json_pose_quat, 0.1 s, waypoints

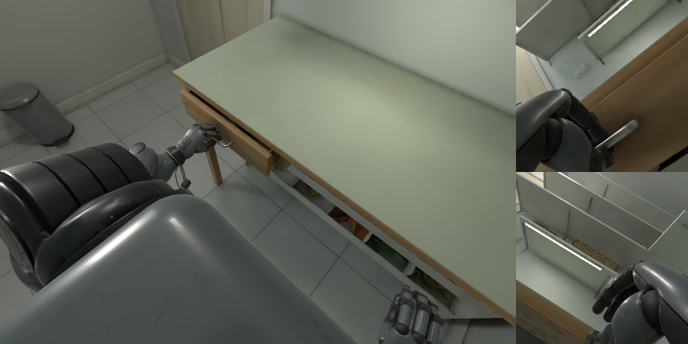R 331 -139 783, 95 19 -24, 23 5 97, 21, tips 17 28 124, 25 66 125, 6 66 124, -14 65 121. L 390 505 712, 82 -1 -57, -57 -1 -82, 0, tips 16 -40 122, 24 -48 123, 6 -48 122, -13 -49 119. Base. Head 43 57. Camera 102 48 1313, 40 37 -84, 68 -73 0
{"right": {"position": [0.331, -0.139, 0.783], "rotation": [0.393, 0.499, 0.607, 0.477], "gripper": 0.021, "thumb": [0.017, 0.028, 0.124], "index": [0.025, 0.066, 0.125], "middle": [0.006, 0.066, 0.124], "ring": [-0.014, 0.065, 0.121]}, "left": {"position": [0.390, 0.505, 0.712], "rotation": [0.324, -0.627, 0.625, -0.333], "gripper": 0.000, "thumb": [0.016, -0.040, 0.122], "index": [0.024, -0.048, 0.123], "middle": [0.006, -0.048, 0.122], "ring": [-0.013, -0.049, 0.119]}, "base": [0.000, 0.000, 0.000], "head": [0.749, 1.000]}

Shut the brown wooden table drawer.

{"right": {"position": [0.331, -0.140, 0.783], "rotation": [0.397, 0.498, 0.604, 0.479], "gripper": 0.020}, "left": {"position": [0.405, 0.505, 0.714], "rotation": [0.324, -0.627, 0.626, -0.332], "thumb": [0.021, -0.064, 0.111], "index": [0.023, -0.039, 0.118], "middle": [0.006, -0.047, 0.121], "ring": [-0.013, -0.048, 0.119]}, "base": [0.000, 0.000, 0.001], "head": [0.748, 1.000]}
